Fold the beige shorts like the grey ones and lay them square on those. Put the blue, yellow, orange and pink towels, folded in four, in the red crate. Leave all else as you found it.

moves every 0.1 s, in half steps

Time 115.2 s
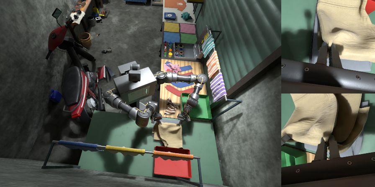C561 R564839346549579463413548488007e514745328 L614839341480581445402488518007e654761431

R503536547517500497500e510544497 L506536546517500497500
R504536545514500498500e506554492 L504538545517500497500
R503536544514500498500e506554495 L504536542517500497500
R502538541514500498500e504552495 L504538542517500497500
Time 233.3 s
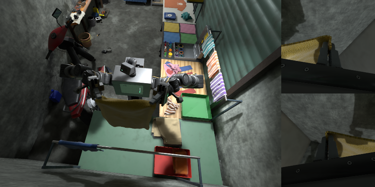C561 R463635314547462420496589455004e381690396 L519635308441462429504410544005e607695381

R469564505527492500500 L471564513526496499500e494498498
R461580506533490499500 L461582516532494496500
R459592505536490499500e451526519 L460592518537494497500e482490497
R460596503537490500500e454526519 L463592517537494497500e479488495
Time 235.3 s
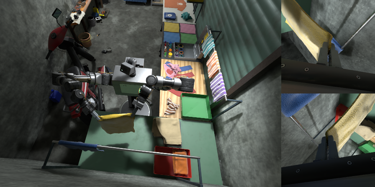C561 R436735323563554444494575566003e349720401 L494735328453556432507426434005e587690370

R494592515529496504500e492522487 L495592521529496501500
R497586515528496503500e495520486 L496586522529496501500
R497578515523496502500 L496578522523498502500
R497568515516498502500 L496570519516500502500
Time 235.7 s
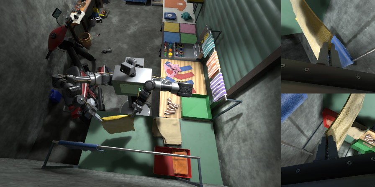C561 R436752325563564456491562578003e348725398 L493752332453566442510438422005e585694363

R498562516510500503500 L498562516510500500500
R498556516507500500500 L498554516507500500500
R498540513504500501500 L499542514504500501500
R499528512 L500530510504500501500
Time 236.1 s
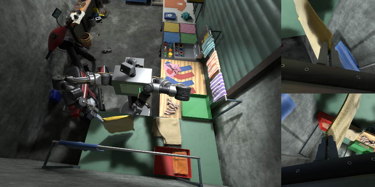C561 R435762328563566459491559581003e346730398 L492762335453569445510442419005e581697359

R500514507502500501500 L501514506
hold
hold
hold
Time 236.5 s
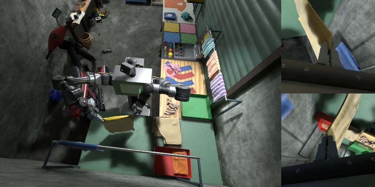C561 R435764329562567460490558581003e345730398 L493764335453569445510443419005e581698358

R500500500
L500500500
hold
hold
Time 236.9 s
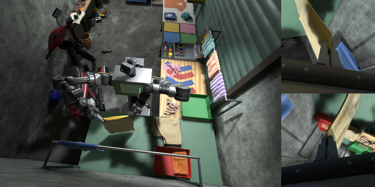C561 R435764329562567459490558581003e345731398 L492764335453569445510443419005e581698358

hold
hold
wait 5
R500508500 L500508500
R501518498 L501518498
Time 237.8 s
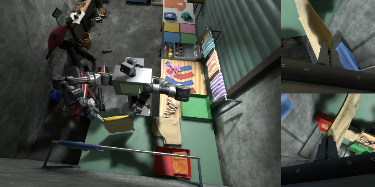C561 R435764329562567459490558581003e345731398 L492764335453569445510443419005e581698357

R501530496 L501530496498500499500
R500538490498500499500e497512498 L501538491497500500500
R501544486496500499500e496516495 L502544487497500500500
R503544480496500499500 L503544480496500499500
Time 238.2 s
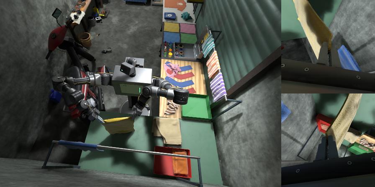C561 R435772327563566459491559580003e345734397 L493772334453568444510441420005e578701353

R504546468494500501500 L505546466494500498500e488532466
R506548455493500500500 L505548456493500500500e495542462
R506550450491500499500 L506550450493500500500
R506548450491500499500 L508548449493500500500
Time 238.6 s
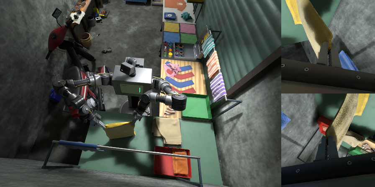C561 R436780320563564456490562578003e346738391 L493780327454567442509438422005e577710345

R505546452491500499500 L507546453490500500500
R506546455491500499500 L507548456488500499500
R506548455488500499500 L506548455488500499500
R504548454488502499500 L504548454491500499500
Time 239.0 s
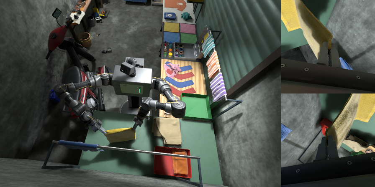C561 R438792309564560452491568573003e347745385 L495792316454562437509432427005e578723337

R504548454490502497500 L506548455491500499500
R506548455491500499500e514526471 L509548454488500499500
R506548455490500500500 L507546453490500500500
R506544455490500500500 L506546455492500501500e529572487
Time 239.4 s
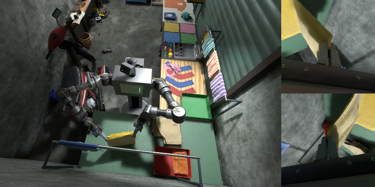C561 R439801300564557448492572569003e350751379 L496800307455559433508428431005e582738333

R504546454491500499500 L506546455493500500500
R505546452494500498500 L507546453493500500500
R505546452494502498500 L505546452493500500500
R505546452493502500500 L507546453493500500500
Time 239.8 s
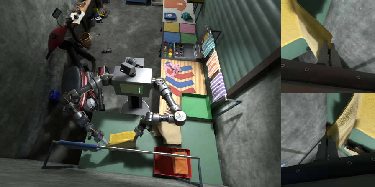C561 R440811289565553445492576565003e354758372 L497812296455556430508425435005e589753331

R507544453493500500500 L507544453493500500500
R506542455493500500500 L506542455494500501500
R503536462 L503534462494500501500
R503526472 L502524474
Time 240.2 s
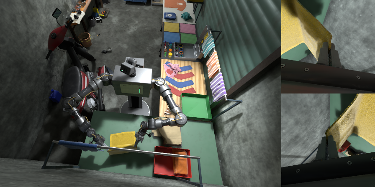C561 R441820280565551443492578562003e359765366 L498821287456553428508422438005e593766332

R502512487498500499500 L499510487
L501502496
R499498502 L500498500497500500500
hold
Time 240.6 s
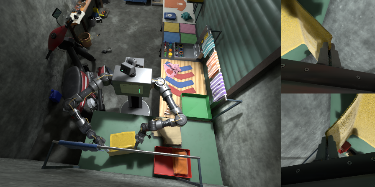C561 R441822278565550443493579561003e360766365 L498822285455552427508421439005e594769333

hold
hold
hold
hold
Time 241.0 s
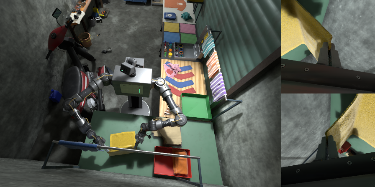C561 R441822278565550443493579561003e360766365 L498822285455552427508421439005e594769333

hold
hold
hold
hold
